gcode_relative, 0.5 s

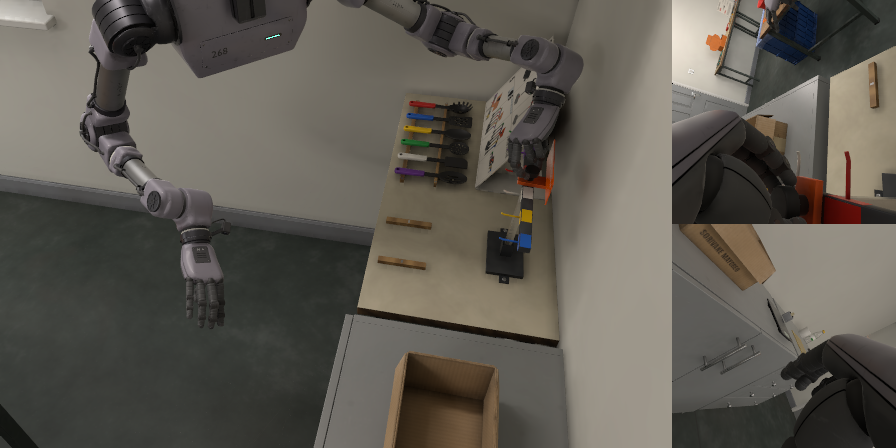R 369 -283 115, 34 -40 -85, 94 4 35, 96, tips 15 -12 123, 26 105 124, 5 106 125, -16 106 122, -40 102 103. L 518 445 286, 44 2 -90, -3 100 1, 27, tips 15 -26 124, 22 -68 126, 5 -70 126, -12 -42 57, -28 -39 52. Base. Camera 1154 -419 1148, -60 35 -72, 51 86 -1

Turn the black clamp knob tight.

T2 G91 G1 X0.8 Y-1.9 Z-0.1 A-0.4 B-0.4 C54.5 S39.4
T2 M100 (thumb) 0.1 7.6 0.2
T2 M100 (index) 0.7 -6.4 0.2
T2 M100 (middle) 0.0 -7.4 -0.2
T2 M100 (ring) 0.1 1.1 5.6
T2 M100 (little) 0.3 1.1 4.6
